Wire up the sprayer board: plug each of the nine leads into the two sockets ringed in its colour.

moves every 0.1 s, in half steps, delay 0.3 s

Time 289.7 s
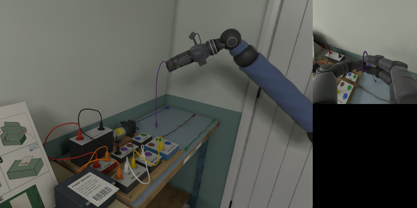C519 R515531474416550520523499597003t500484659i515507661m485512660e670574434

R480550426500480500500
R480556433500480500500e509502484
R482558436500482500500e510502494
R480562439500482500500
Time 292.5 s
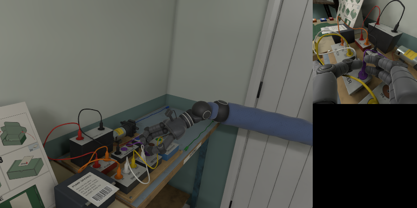C519 R497599425419550468464500593003t500484659i515507661m485512660e673575427

R512498504
R512500504
R514502503t500506497i500495497m500497498
R514504503
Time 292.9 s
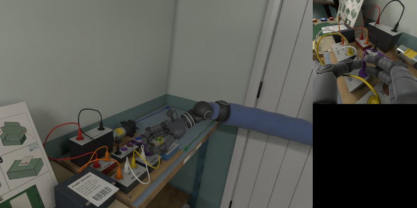C519 R498598425419550468464500593003t500484659i515507661m485511660e675575427

R512506504
R512506504i500494497m500498499
R511506502501500497500
R508504499508498486500
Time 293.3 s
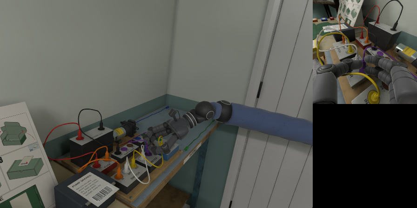C519 R501599426419550468464500593002t500484659i515507661m485509659e677576427

R504498499511498474500t500507496
R499498498513500467500
R499498498513500467500
R501498497513500467500
